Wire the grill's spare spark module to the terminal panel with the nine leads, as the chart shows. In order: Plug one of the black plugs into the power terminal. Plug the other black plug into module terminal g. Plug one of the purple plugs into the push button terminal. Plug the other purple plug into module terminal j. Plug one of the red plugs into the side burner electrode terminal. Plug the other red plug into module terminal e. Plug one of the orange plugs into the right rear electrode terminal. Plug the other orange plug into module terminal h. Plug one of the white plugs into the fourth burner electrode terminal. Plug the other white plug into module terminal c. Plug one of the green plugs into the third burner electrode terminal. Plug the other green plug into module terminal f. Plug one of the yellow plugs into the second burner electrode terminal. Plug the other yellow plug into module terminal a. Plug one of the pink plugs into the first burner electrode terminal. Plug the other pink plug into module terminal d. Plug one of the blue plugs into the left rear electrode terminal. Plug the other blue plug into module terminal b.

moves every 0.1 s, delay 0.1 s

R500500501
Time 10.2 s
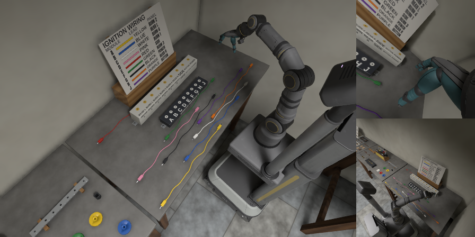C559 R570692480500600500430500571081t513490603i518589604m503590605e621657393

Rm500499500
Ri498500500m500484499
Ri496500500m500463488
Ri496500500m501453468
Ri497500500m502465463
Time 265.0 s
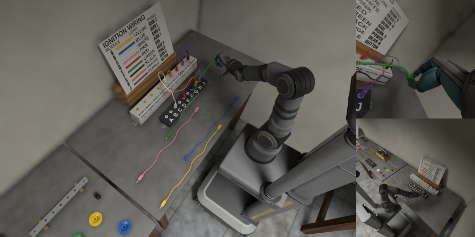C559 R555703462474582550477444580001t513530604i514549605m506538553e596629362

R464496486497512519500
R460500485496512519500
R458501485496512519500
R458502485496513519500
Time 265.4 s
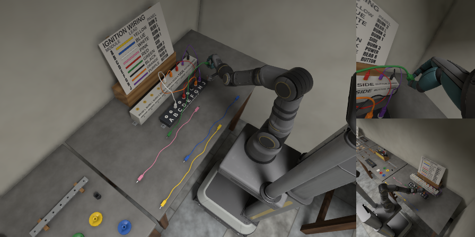C559 R542701457463576552503444583001t513530604i514549605m506538553e594629361

R458501485496513519500
R458501485496513519500
R458501485497512519500
R458501485496512519500
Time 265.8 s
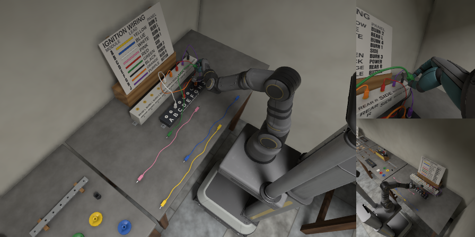C559 R526701451454569556529452583001t513530604i514549605m506538553e586631362

R458501485496512519500
R458501485496512519500t504521491
R458501485497512519500
R458501485496512519500
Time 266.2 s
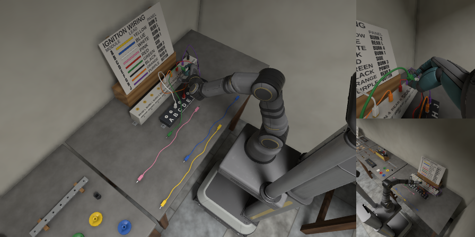C559 R510701445447560560551466579001t513530604i514549605m506538553e577634364

R458501484496512519500
R458501484496512519500
R459504486497511518500
R462507488497510517500
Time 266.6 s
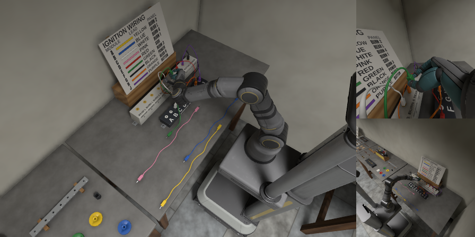C559 R495701439444550566569484571001t513530604i514549605m506538553e566640365

R467514493497508514500
R473521499498506510500
R479530505499504506500
R485537509
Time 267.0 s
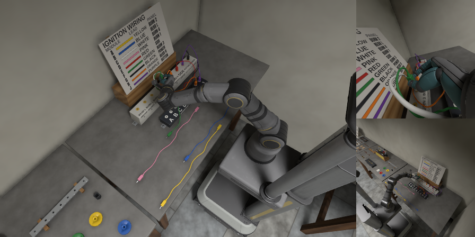C559 R483707437443543570577498564001t513530604i514549605m506538553e556649367

R490539510
R493535509500500501500
R496527507
R498519504
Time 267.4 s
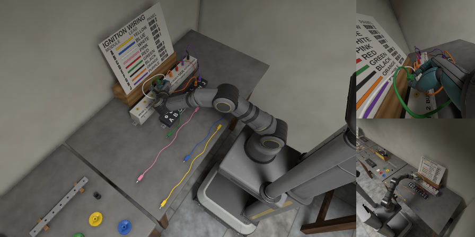C559 R479720440443542571578500562001t514530604i514549605m506538553e549660370

R500511502
hold
hold
hold
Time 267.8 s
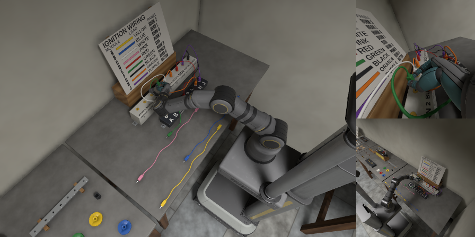C559 R478724441443542571578500562001t514530604i514549605m506538553e547663370

hold
hold
R501499501
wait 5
R500503502501500499500
R499506504502500499500
R499507504502500499500
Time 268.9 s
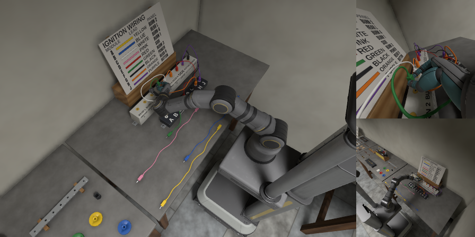C559 R479724441443542571578499563001t514530604i514549605m506538553e547663370

R500506502
R500505501
R501505500
R500505501
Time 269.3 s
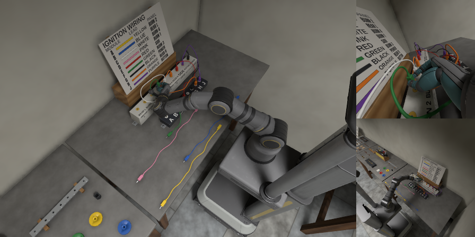C559 R478727442444541572578498563001t514530604i514549605m506538553e545666371

R501505501
R501506501
R501508500
R500510500
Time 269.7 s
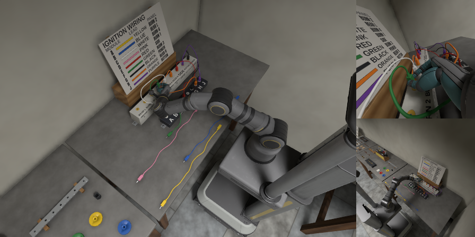C559 R478728442444541572578498562001t515530604i514549605m506538553e545667371

R500509501
hold
R500505501
hold
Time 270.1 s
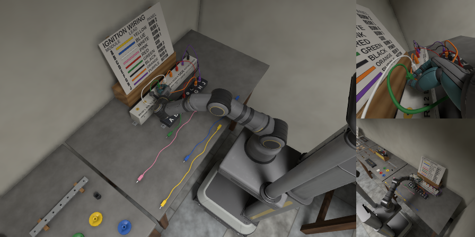C559 R478730442444540572578498562001t516530604i514549605m506538553e544668371

hold
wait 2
R500501501t500514495i502485494
R501499501t500503499i500496499
R501498501t500499500i500501500
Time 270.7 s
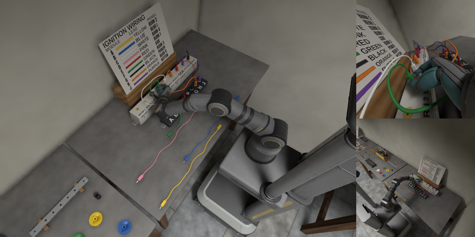C559 R479730442444541572578498562002t517530604i515549605m506538553e544668371

R501497501t500499500i499501500
R500493502t501499500i500502500
R499488502t501498500i500502500
R499485502i500503500
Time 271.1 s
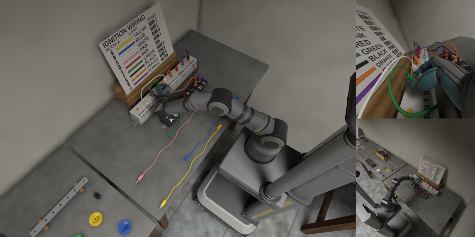C559 R478729442444541572578497563005t517527604i514552605m506538553e545667371

R499486502i500502500
R499491501t498498500i499501500m500499503
Rt497498500i499501500m500498506
Rt497498500i499501500m500498506
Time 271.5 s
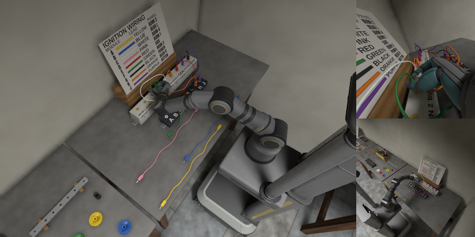C559 R478725442444541572578498562008t516525604i514554605m506537554e546665371

R501499501t497499500i499501500m499500505
R501499501m499501504
Rt499502500i500497500m500501503
Rt499504500i500495500
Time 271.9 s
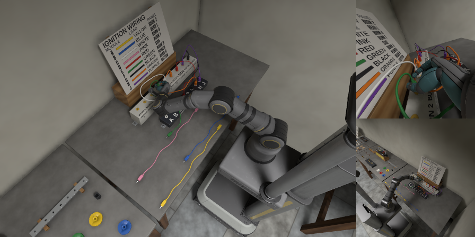C559 R478724442444541572578498563009t513524604i513555605m505537561e546665371

Rt500504500i500495500m500500501
Rt500504500i500494500
Rt500504500i501494500
Rt500504500i501494500
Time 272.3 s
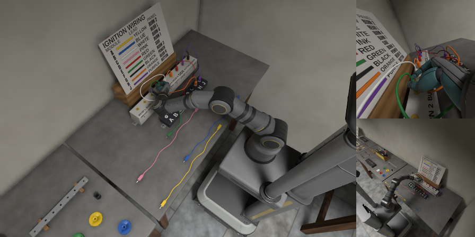C559 R478724442444541572578498563002t513528604i513549606m505537562e546665371

Rt500504500i501494499
Rt500502500
Rt500507498i501491497m500500499
Rt501512496i502487495m500500497
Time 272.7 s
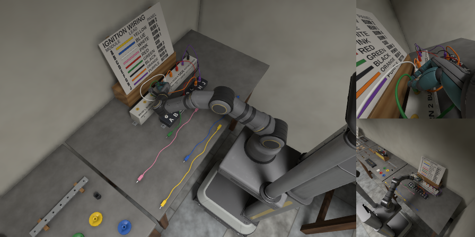C559 R478724442444541572578498563000t513529605i514545606m505537562e546665371

Rt501514495i502486494
R500503500m500500497
R500506500i503486494m500500497
R501509500t501514495
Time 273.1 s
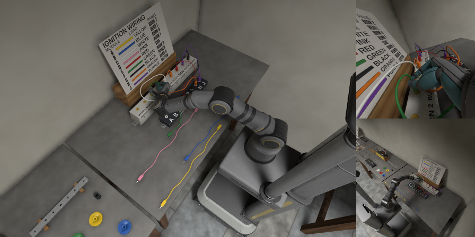C559 R478725442444541572578498562000t513531605i514544605m505537559e546665371

R501511501t501515494i503484493m500500497
R501513501t501517493i503482492
R500514500m500500498
R500515500m500500498
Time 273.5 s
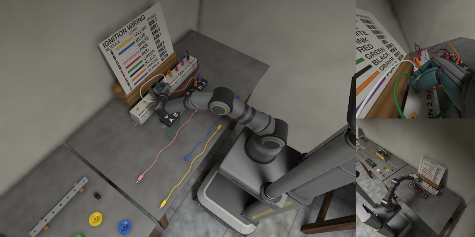C559 R478726442444540572578498562000t516531604i515545606m505537555e545666371

R500515499t498516494
R500513500
R501514499m500501499
hold
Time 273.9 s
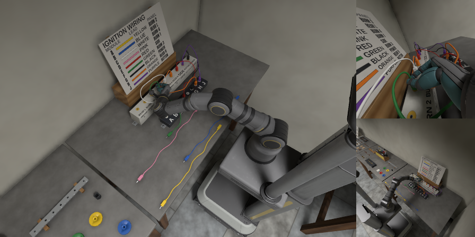C559 R478728442443539573578498562000t518531604i516545606m505537554e545667371

R500512500
R500506500
R499499501
R499495501
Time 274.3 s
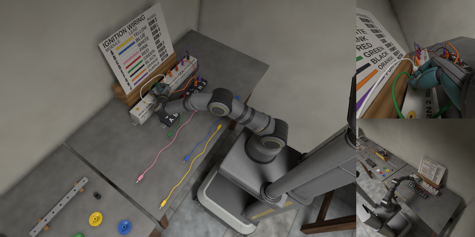C559 R478728442443540572578497562000t518531604i516545606m505538553e545667371

R500493501
R500494500
R501495500
hold
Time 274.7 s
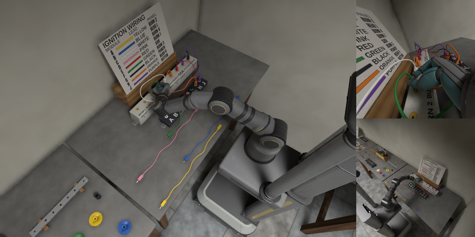C559 R478726442444541572578498563000t513532604i515544606m505538553e546666371

Rt501513495i502485493
Rt501508497i501489496m500500499
Rt501507498i502491497
Rm501500500
Rm500500501
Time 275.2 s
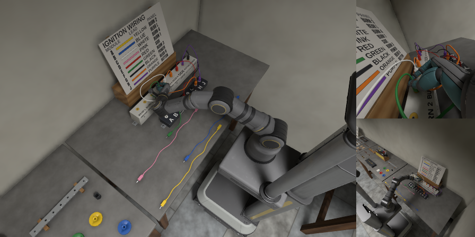C559 R478726442444541572578498563000t512531604i515545606m505538552e546665371

hold
Rt501503499i500496498m500499503
Rt501495500i499507500m500500505
Rt501489500i498514499m500500505
Rt500489500i498514499m500500505
Rt500492500i499510500m500500503
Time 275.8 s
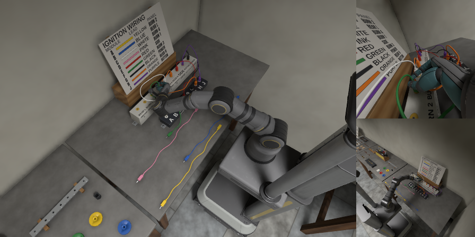C559 R478725442444541572578498562001t512529604i514547606m505537557e546665371

Rt500497500i499504500
Ri500501500m500500502
hold
R501498499
R503496497
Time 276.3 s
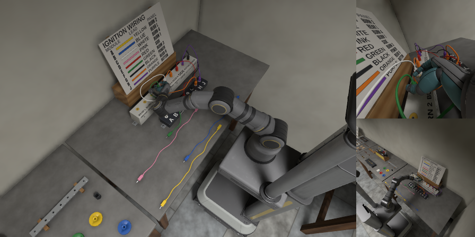C559 R478725442444541572578498563016t513520604i513559605m505537561e546665371

R506490493
R510483489
R514473484
R516465480
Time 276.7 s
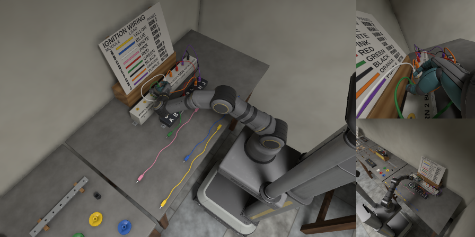C559 R479723440444541572578498563016t513520604i513559605m505537562e547661370

R516460477500498500500
R513461476500495499500
R509467475499490498500
R505476475499486497500
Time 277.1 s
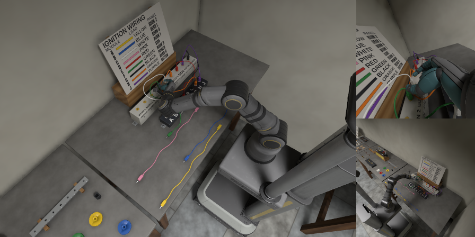C559 R485709432442541570576497565016t513520604i513559605m505537562e556649365

R500486474498482497500
R497493473498480496500
R496496473498478496500
R495497473498478496500
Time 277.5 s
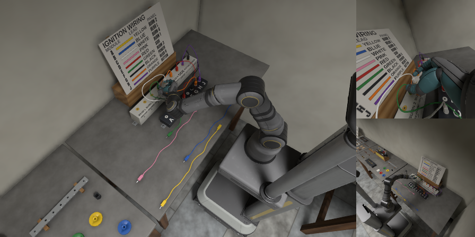C559 R485703421430545556561496579016t513520604i513559605m505537562e565640361

R495496474498478496500
R495497474498478496500
R498500475498478495500
R501504477499478495500
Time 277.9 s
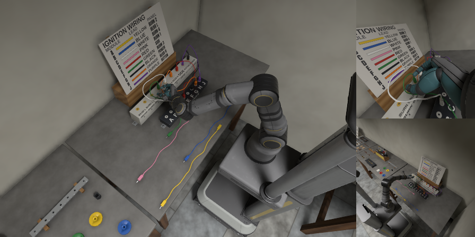C559 R483702411420549534537495593016t513520604i513559605m505537562e574635359

R505511480499478493500
R509517482499478492500
R513524484500479491500
R516528486501479491500
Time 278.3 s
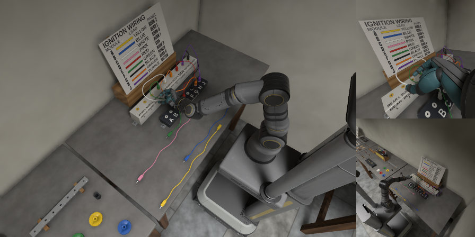C559 R484705402418556511509494599016t513520604i513559605m505537562e580632358

R518530486501479490500
R518530487500479490500
R518530486500479490500
R518531486500479490500
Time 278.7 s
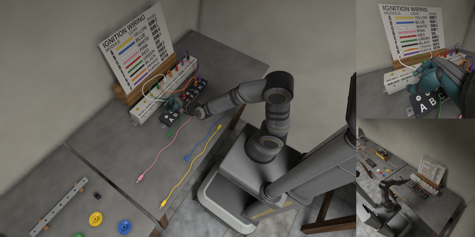C559 R491716396425566491483494598016t513520604i513559605m505537562e583631359

R518531485501479490500
R517530486501479490500
R514531486501481491500
R511531487501483492500
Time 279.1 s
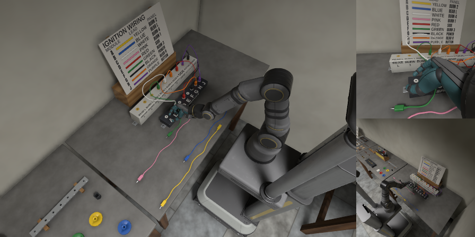C559 R498728390439574474457496590016t513520604i513559605m505537562e582632362

R507530487500487494500
R503527490500490495500
R499521493
R497515496
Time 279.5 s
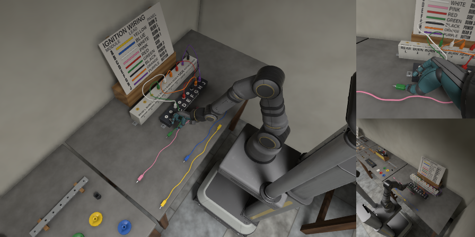C559 R501739385451579465442500581016t513520604i513559605m505537562e577635368

hold
R499503500
hold
hold
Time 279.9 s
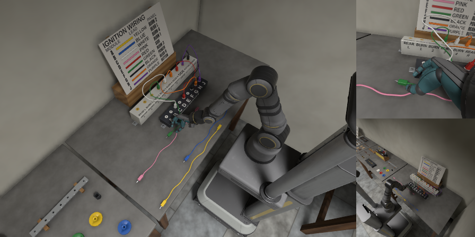C559 R501743383452580464440501580016t513520604i513559605m505537562e574637370

hold
R497503498501500499500
R494508495502501499500
R490514491502501498500
R489518491
